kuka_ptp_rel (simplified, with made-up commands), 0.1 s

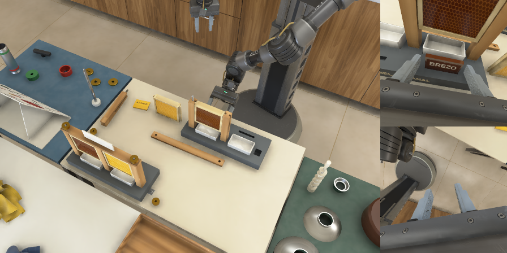R joints 110 24 -115 126 -67 6 -40, 426 -173 330, 0 0 -100, 75 -66 0, 44. L joints 59 -10 -129 60 -44 -77 -4, 580 32 62, 88 20 -42, 22 -98 0, 86. Torso joints 908. Base. Camera 1306 523 1210, -43 -38 -82, -65 76 -1

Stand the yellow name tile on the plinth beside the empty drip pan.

L: PTP_REL {A1 0.02, A2 0.40, A3 0.89, A4 0.98, A5 -0.80, A6 -0.89, A7 0.12}
